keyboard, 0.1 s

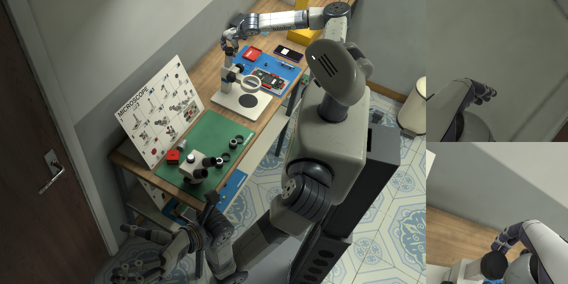R 119 1172 1413, 2 100 0, -63 1 78, 46, tips 15 16 124, 24 77 125, 6 77 125, -10 40 66, -21 39 59. L -148 760 314, -98 -17 0, -6 35 94, 96, tips 15 12 123, 21 -106 124, 4 -106 125, -13 -107 122, -28 -104 102. Base. Camera 2241, 3 79 61, 100 -4 0

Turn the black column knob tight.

R> q7
